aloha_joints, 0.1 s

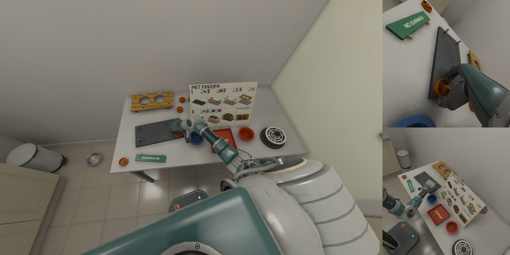R joints 13 17 -23 77 44 -51 -56, 530 -88 34, 18 -9 -98, 49 87 1, 50, tips 16 13 124, 24 78 126, 6 77 126, -10 43 56, -22 42 51. Torso joints 915. Base. Camera 116 -26 800, 47 -17 -86, -35 -94 0
[0.230, 0.297, -0.402, 1.351, 0.761, -0.884, -0.980, 0.52, 0.016, 0.013, 0.124, 0.024, 0.078, 0.126, 0.006, 0.077, 0.126, -0.010, 0.043, 0.056, -0.022, 0.042, 0.051, 0.915, 0.000, 0.000, 0.000]

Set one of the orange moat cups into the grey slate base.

[0.224, 0.308, -0.395, 1.408, 0.742, -0.921, -0.935, 0.56, 0.016, 0.010, 0.124, 0.023, 0.080, 0.126, 0.006, 0.079, 0.126, -0.011, 0.043, 0.055, -0.022, 0.042, 0.051, 0.915, 0.000, 0.000, 0.000]
